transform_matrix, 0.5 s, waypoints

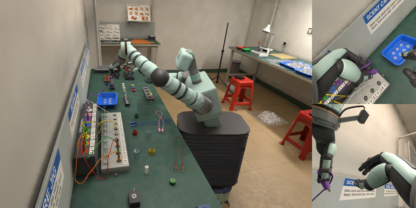R 609 -24 319, 93 15 -34, 38 -45 81, 22, tips 13 22 105, 20 57 106, 5 56 106. L 654 50 301, -17 -23 -96, -99 0 17, 4, tips 14 -29 105, 20 -44 105, 5 -48 106. Base. Camera 436 1305 747, -2 -89 -45, -100 0 5
right matrix: 0.031 0.376 0.926 0.609 0.878 -0.454 0.155 -0.024 0.479 0.808 -0.344 0.319; gripper: 0.022; thumb: 0.013 0.022 0.105; index: 0.020 0.057 0.106; middle: 0.005 0.056 0.106
left matrix: 0.033 -0.986 -0.165 0.654 -0.974 0.005 -0.225 0.050 0.223 0.168 -0.960 0.301; gripper: 0.004; thumb: 0.014 -0.029 0.105; index: 0.020 -0.044 0.105; middle: 0.005 -0.048 0.106
base: 0.000 0.000 0.000

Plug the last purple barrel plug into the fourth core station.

right matrix: 0.049 0.667 0.743 0.597 0.941 -0.281 0.189 -0.052 0.335 0.690 -0.642 0.289; middle: 0.005 0.056 0.105
left matrix: -0.268 -0.963 -0.014 0.637 -0.963 0.267 0.034 0.177 -0.029 0.023 -0.999 0.243; gripper: 0.000; thumb: 0.014 -0.043 0.100; index: 0.018 -0.038 0.102; middle: 0.005 -0.040 0.102
